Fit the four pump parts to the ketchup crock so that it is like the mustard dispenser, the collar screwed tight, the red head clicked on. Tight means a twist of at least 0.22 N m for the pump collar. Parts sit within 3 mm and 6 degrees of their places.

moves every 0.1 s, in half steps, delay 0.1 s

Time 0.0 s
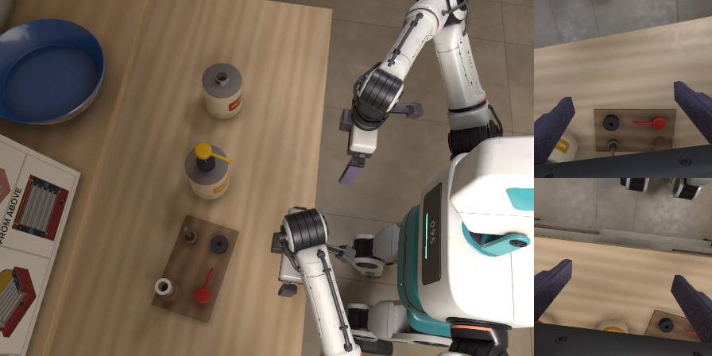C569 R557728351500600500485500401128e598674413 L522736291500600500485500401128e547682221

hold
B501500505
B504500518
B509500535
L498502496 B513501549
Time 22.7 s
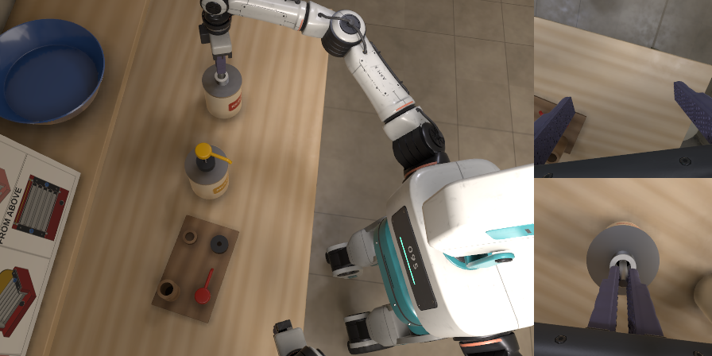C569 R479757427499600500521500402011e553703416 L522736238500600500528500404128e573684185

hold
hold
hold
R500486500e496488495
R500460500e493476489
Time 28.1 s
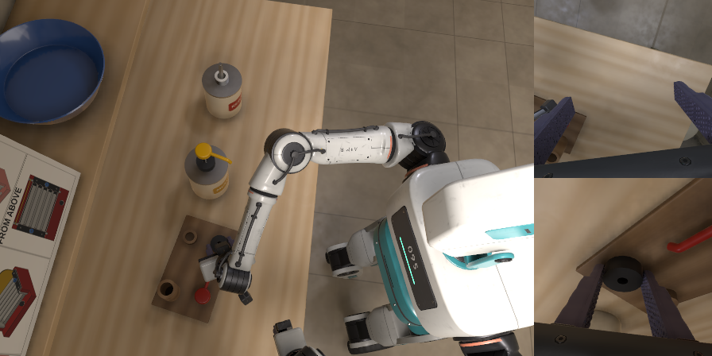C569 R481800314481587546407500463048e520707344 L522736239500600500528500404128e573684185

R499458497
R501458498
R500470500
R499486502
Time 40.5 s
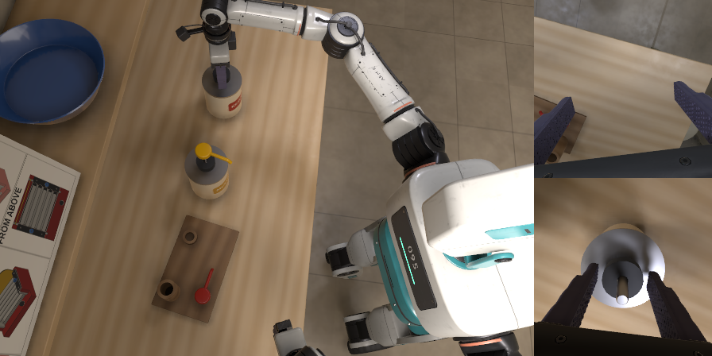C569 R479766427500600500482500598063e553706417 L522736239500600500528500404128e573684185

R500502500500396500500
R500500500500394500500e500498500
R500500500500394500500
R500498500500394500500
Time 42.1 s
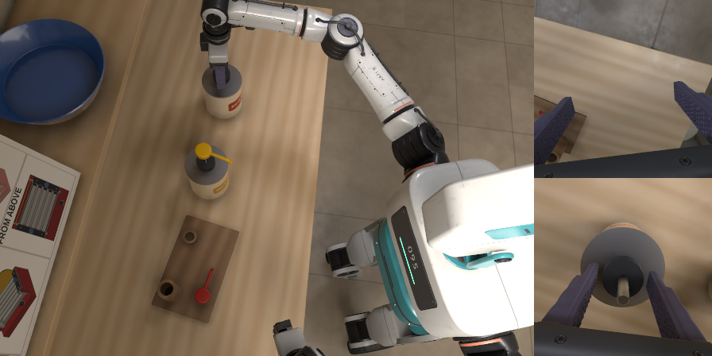C569 R479767428500600500526500403063e553707418 L522736239500600500528500404128e573684186

R500500500500394500500
R500502500500394500500
R500500500500394500500
R500500500500394500500e497494498
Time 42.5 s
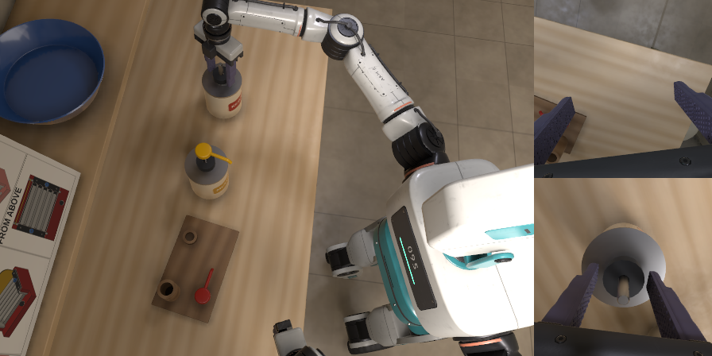C569 R479767427500600500588500452063e553708418 L522736239500600500528500404128e573684186

R500500500500394500500
R500498500502402501500
R500500500502438501500
R500500500500478500500
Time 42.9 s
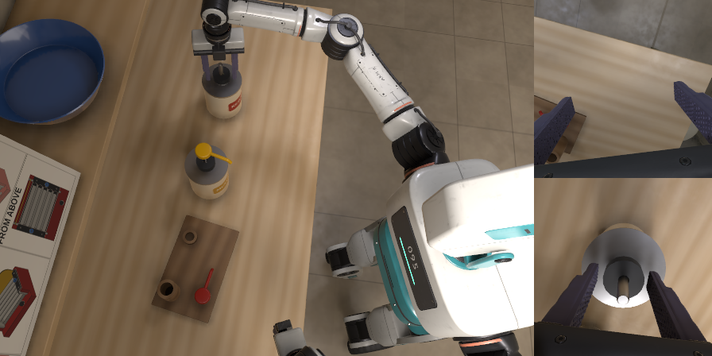C569 R479766427500600500597500524063e553708418 L522736239500600500528500404128e573684186

hold
R500500500500502500460
R500500500500502500460
R500500500500500500460
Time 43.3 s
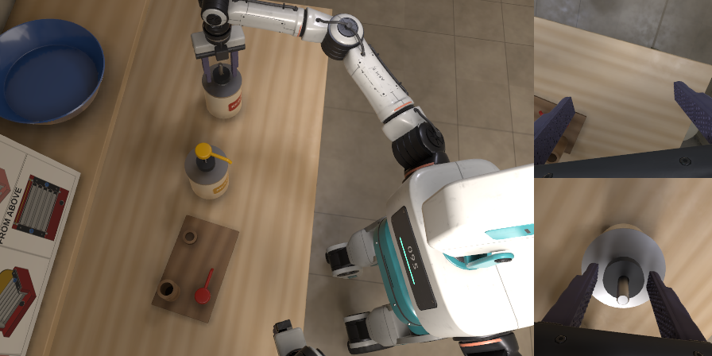C569 R479766427500600500596500528063e553708418 L522736239500600500528500404128e573684185

hold
R498502499500500500460
R498500499500500500490
R498500499500508500490
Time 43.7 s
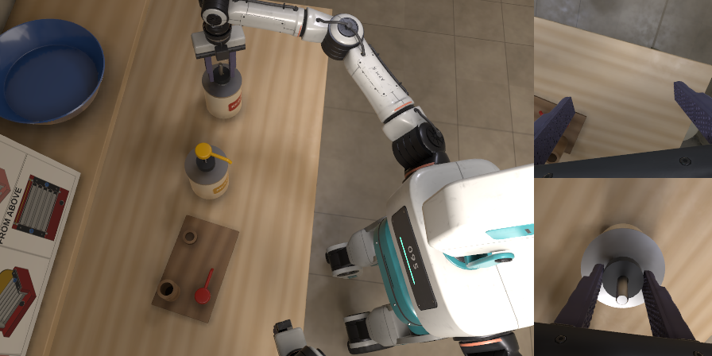C569 R479766427500600500596500528049e553708418 L522736239500600500528500404128e573684186

R498502499500544500490
R498502499500584500500
R498502499500602500500e501494498
R498502499500606500500
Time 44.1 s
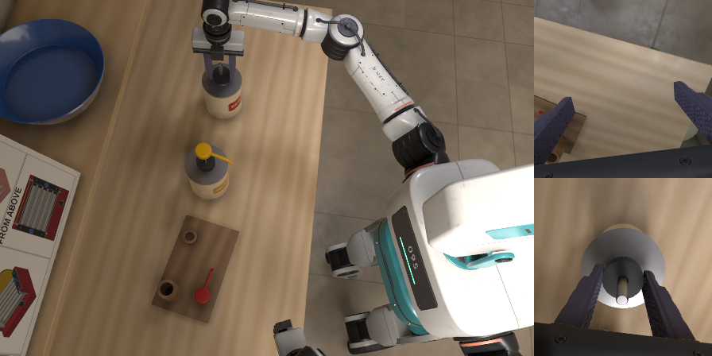C569 R479766427500600500597500476049e553708418 L522736239500600500528500404128e573684186

R498502499500606500500
R498502499500606500500
R498502499500606500500e498496499
R498502499500606500500
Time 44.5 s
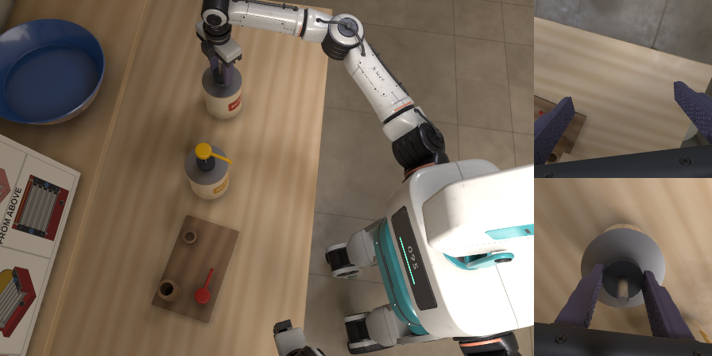C569 R479767427500600500550500413049e553707417 L522736239499600500528500404128e574684186

R498502499500606500500
R498502499500606500500
R498502499500604500500e503496499
R497502501500604500500
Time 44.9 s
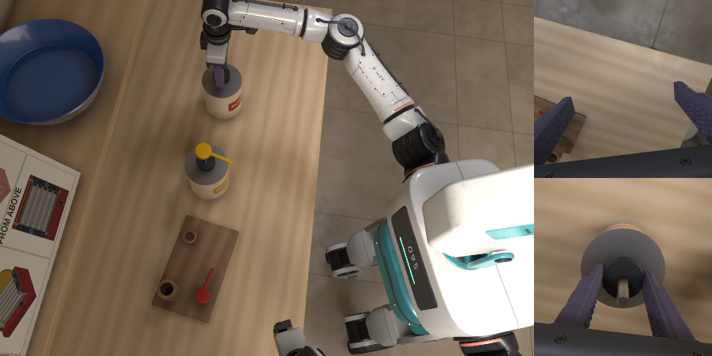C569 R479767427500600500472500404049e553707418 L522736239500600500528500404128e573684186

R497502501500606500500
R498502499500606500500
R498502499500604500500e503496499
R497502501500604500500
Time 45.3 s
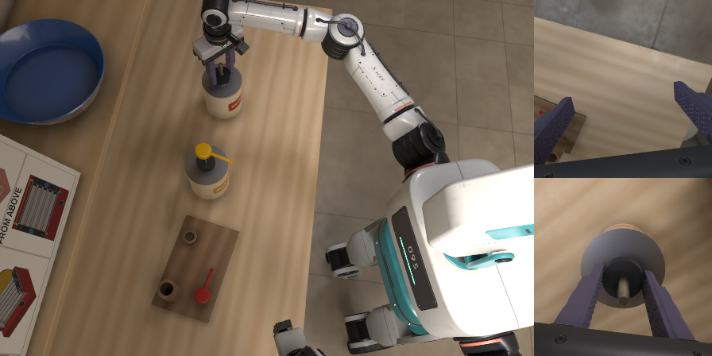C569 R479767427500600500412500453049e553707417 L522736239500600500528500404128e573684186

R497502501500606500500
R497502501500606500500
R500502500500606500500e500494500
R500502500500606500500
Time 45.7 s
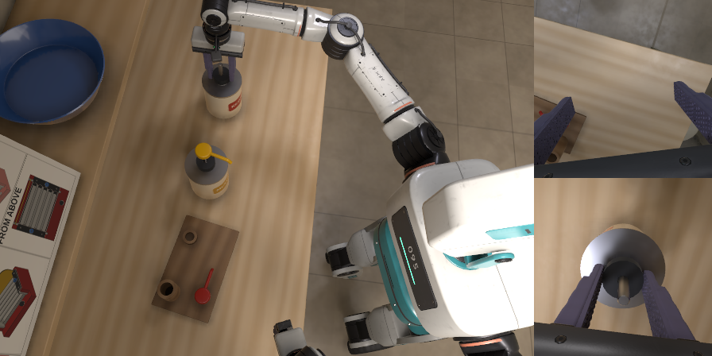C569 R479767427500600500405500532049e553707417 L522736238500600500528500404128e573684185

R498502499500604500500
R498502499500604500500
R500502500500606500500
R500502500500598500500e500496500
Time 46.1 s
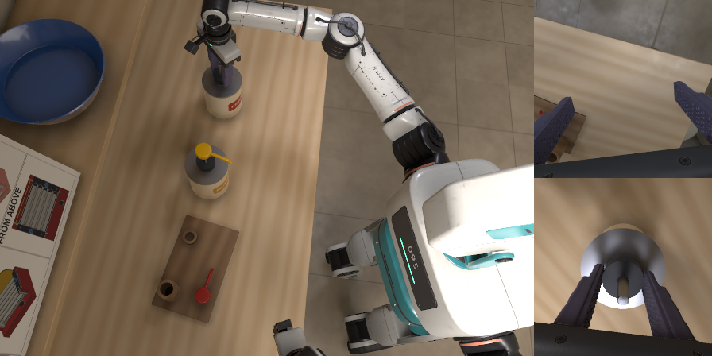C569 R479767427500600500457500590049e553707417 L522736239500600500528500404128e573684186

R500502500500560500500
R498500499500522500500
hold
hold
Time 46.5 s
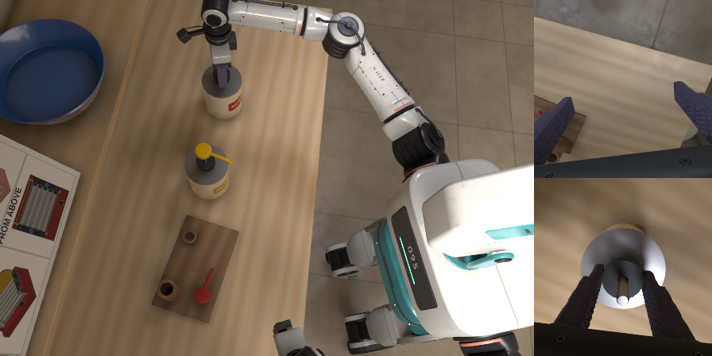C569 R479767427500600500483500599049e553706417 L522736239500600500528500404128e573684186

R500500500500498500514
hold
R500500500500500500500
hold
hold
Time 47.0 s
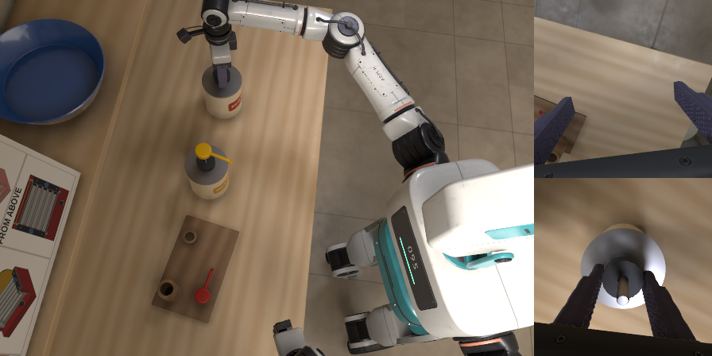C569 R479767427500600500483500598063e553706417 L522736239500600500528500404128e574684186

hold
R500502500500492500500
R500502500500454500500
R500500500500414500500
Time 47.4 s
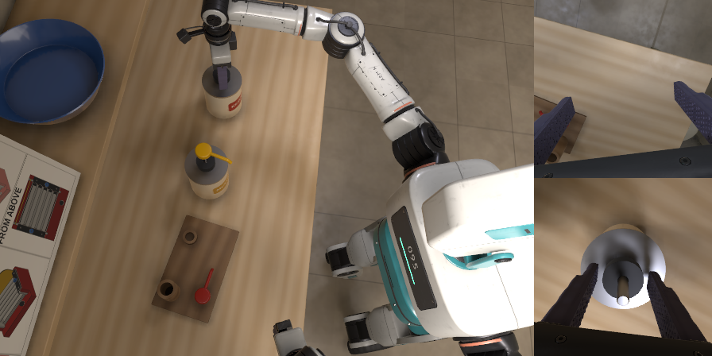C569 R479767427500600500476500597063e553706417 L522736239500600500528500404128e573684186

R500500500500396500500
R500500500500394500500e498496499
R500500500500392500500
R500498500500392500500
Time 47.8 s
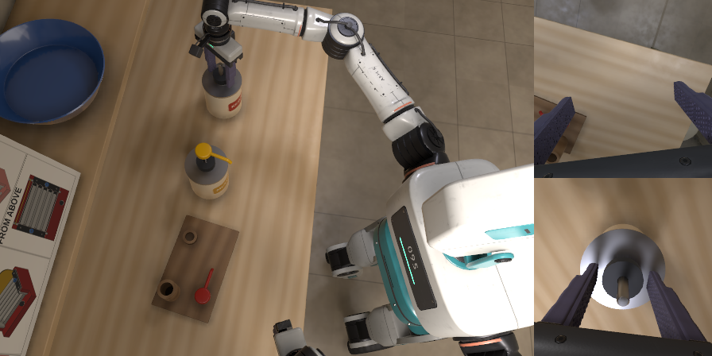C569 R479767427500600500415500552063e553707417 L522736239500600500528500404128e573684186

R502500501500392500500
R500500500500392500500e500498500
R500502500500394500500
R500500500500394500500
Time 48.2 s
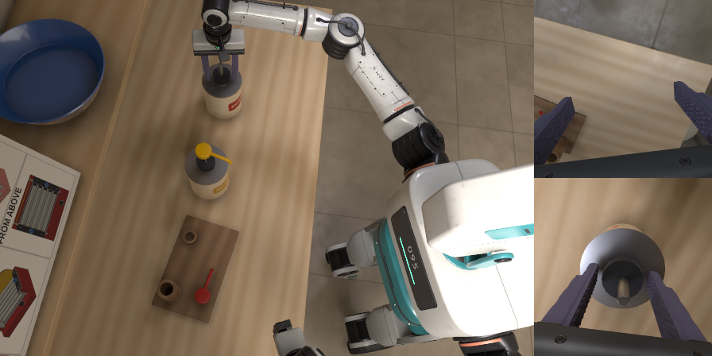C569 R479767427500600500404500472063e554707418 L522736239500600500528500404128e573684186

R500500500501392498500
R500500500501392498500e498494496
R500500500500392500500
R499498502500392500500
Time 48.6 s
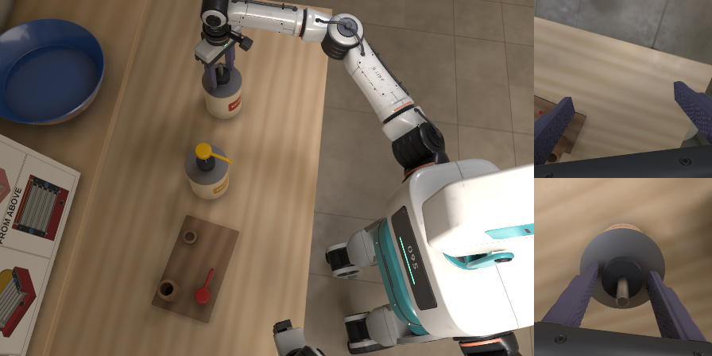C569 R479767427500600500455500411063e553707417 L522737239500600500528500404128e573684186

R500500500500392500500
R500502500500394500500
R500500500500394500500e500500500
R500500500500392500500
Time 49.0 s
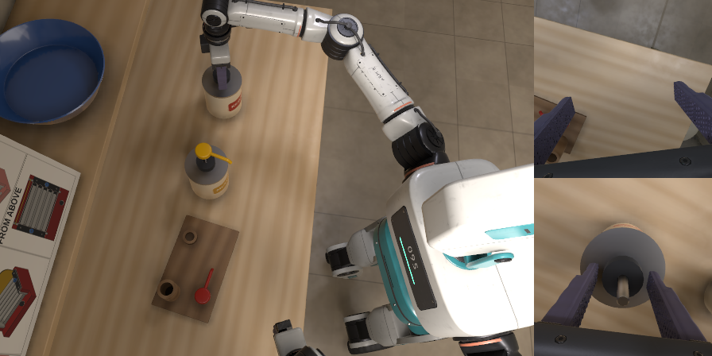C569 R479767427500600500534500406063e553708417 L522736239500600500528500404128e573684186

R500500500500392500500
R500502500500392500500e504498500
R500500500500392500500
R500498500500392500500
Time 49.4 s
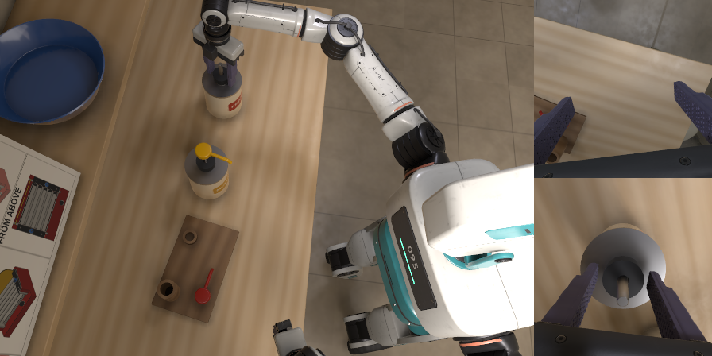C569 R479767427500600500592500461063e553708418 L522736239500600500528500404128e573684185

R499500502500394500500
R499500502500402500500
R500500500500438500500
R500500500500478500500
